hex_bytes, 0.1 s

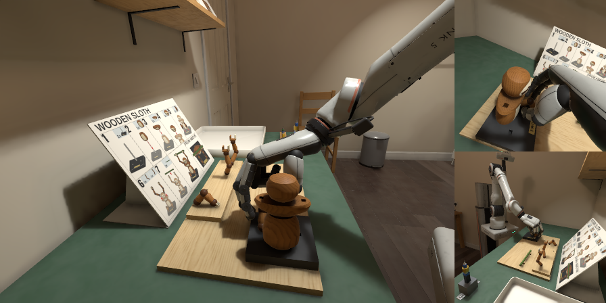R 60 292 395, -23 95 -23, -96 -17 24, 30, tips 21 41 176, 34 91 178, 9 92 178, -14 58 86, -31 56 78. Camera 360, -2 35 94, 100 6 0

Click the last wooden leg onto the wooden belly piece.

8218257567F67F7836AEB8008008008008127F78028117F780080C81F800800800
